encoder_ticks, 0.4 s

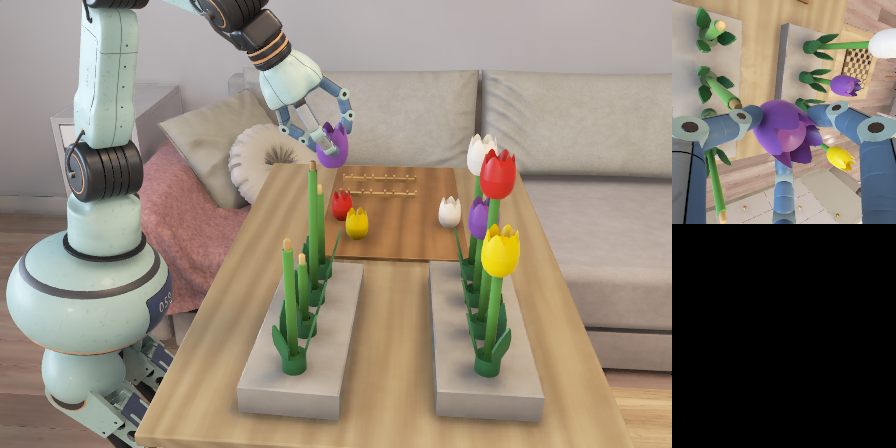R joints 43 2 88 36 71 -28, 442 -222 347, 48 18 -86, 83 -41 38, 43, tips 0 -29 146, 26 16 145, -26 15 146. Torso joints 240. Base. Camera 533 -1145 665, -8 89 -45, 100 8 -1
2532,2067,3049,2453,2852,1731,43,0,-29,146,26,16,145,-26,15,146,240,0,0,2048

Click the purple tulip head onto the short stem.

2638,2120,3067,2481,2853,1611,28,0,2,129,-11,-6,121,13,-7,119,240,0,0,2048
